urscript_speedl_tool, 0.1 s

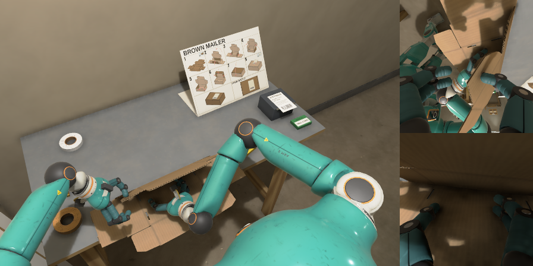R -114 910 552, -53 47 71, 77 -8 63, 101, tips 0 -60 145, 12 58 147, -12 58 146. L -210 794 435, 52 84 14, -16 -6 99, 47, tips 0 33 132, 12 -31 130, -12 -32 131. Base. Camera 930, 1 74 68, 100 -1 0

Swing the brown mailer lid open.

speedl(in_tool([0.000, 0.000, 0.000, 0.00, 0.00, 0.00]), a=5) # right
rq_move(46) # right
set_thumb([0.000, 0.000, 0.000]) # right
set_index([0.000, 0.000, 0.000]) # right
set_middle([0.000, 0.000, 0.000]) # right
speedl(in_tool([0.000, 0.000, 0.000, 0.00, 0.00, 0.00]), a=5) # left
rq_move(162) # left
set_thumb([0.000, 0.000, 0.000]) # left
set_index([0.000, 0.000, 0.000]) # left
set_middle([0.000, 0.000, 0.000]) # left
set_base([0.000, 0.000, 0.00])
